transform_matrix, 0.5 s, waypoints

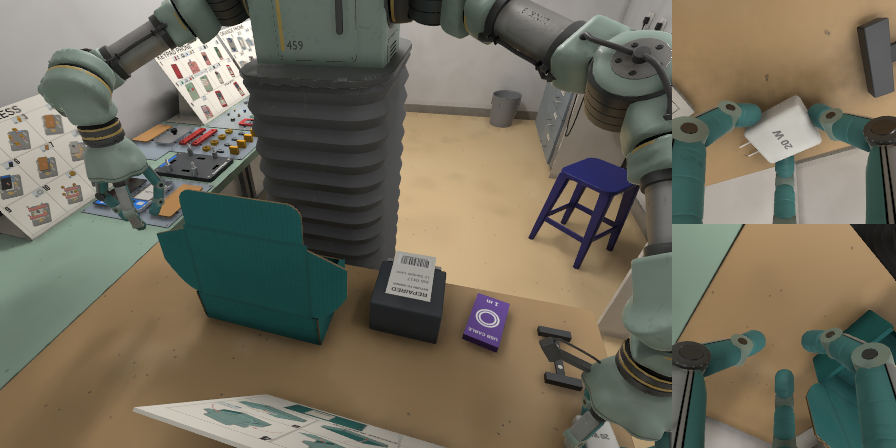R 424 -250 176, 1 0 -100, -17 99 -1, 36, tips 0 -26 146, 22 13 147, -22 13 146. L 527 528 16, 4 3 -100, -99 -11 -4, 45, tips 0 31 146, 27 -15 146, -26 -14 146. Base. Camera 826 277 555, -75 -26 -61, -30 95 -4
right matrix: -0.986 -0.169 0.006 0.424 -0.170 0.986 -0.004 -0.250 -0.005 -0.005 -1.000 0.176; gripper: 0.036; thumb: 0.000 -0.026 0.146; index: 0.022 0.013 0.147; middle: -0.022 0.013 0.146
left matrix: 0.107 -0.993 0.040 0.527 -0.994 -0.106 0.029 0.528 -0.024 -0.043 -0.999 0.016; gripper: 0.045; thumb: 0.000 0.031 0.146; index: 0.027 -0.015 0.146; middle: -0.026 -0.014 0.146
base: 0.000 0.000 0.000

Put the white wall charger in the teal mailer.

right matrix: -0.987 -0.159 0.004 0.424 -0.159 0.987 0.002 -0.250 -0.004 0.001 -1.000 0.176; middle: -0.023 0.014 0.146
left matrix: 0.107 -0.993 0.040 0.526 -0.994 -0.106 0.029 0.528 -0.024 -0.043 -0.999 0.060; gripper: 0.030; thumb: 0.000 0.017 0.142; index: 0.009 -0.005 0.138; middle: -0.008 -0.004 0.139
base: 0.001 0.000 0.000
